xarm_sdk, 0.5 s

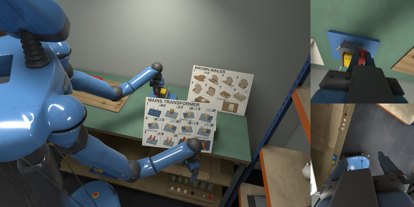R 590 -241 891, 0 0 -100, 0 -100 0, 94. L 660 371 965, 9 9 -99, -82 57 -2, 22. Base. Camera 140 -765 1936, 31 69 -65, 92 -38 4
right.set_servo_cartesian([590.3, -241.5, 891.1, 180.0, 0.0, 0.0])
right.set_gripper_position(850)
left.set_servo_cartesian([660.0, 370.9, 964.6, -178.6, 7.1, -124.9])
left.set_gripper_position(202)
base.move(0.0, 0.0, 0.0)

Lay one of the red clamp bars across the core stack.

left.set_servo_cartesian([660.4, 371.3, 962.0, -180.0, 4.9, -126.2])
left.set_gripper_position(0)
base.move(0.0, 0.1, 0.0)
